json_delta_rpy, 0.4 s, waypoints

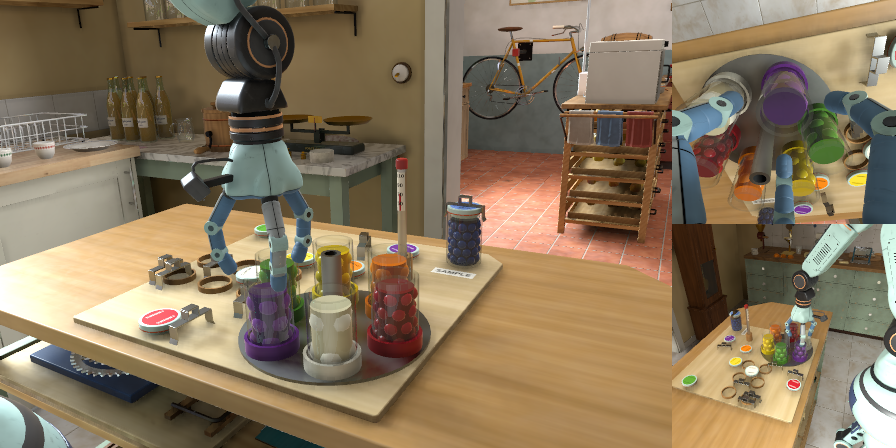R 345 -108 124, 1 0 -100, 64 77 0, 82, tips 0 -49 146, 42 24 147, -42 24 147. Base. Camera -143 -511 366, 81 51 -30, 52 -85 -4

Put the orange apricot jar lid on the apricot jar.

{"arm": {"position": {"x": 77.6, "y": 11.6, "z": 45.0}, "rotation": {"roll": 0.0, "pitch": 0.1, "yaw": 0.0}, "thumb": {"thumb_x": 0.0, "thumb_y": 0.0, "thumb_z": 0.1}, "index": {"index_x": 0.6, "index_y": 0.2, "index_z": 0.0}, "middle": {"middle_x": -0.8, "middle_y": 0.1, "middle_z": 0.0}}}
